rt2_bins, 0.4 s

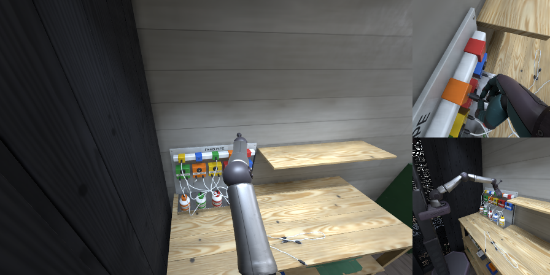R 804 -153 394, 47 45 -76, 1 -86 -51, 0, tips 17 36 106, 18 57 108, 6 43 74, -10 40 66, -21 39 59. Base. Camera 35 141 1011, 87 -11 -47, -13 -99 0

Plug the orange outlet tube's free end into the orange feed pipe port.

0 128 128 128 128 128 128 255 130 138 122 130 119 122 128 128 126 128 128 126 128 128 127 128 128 128
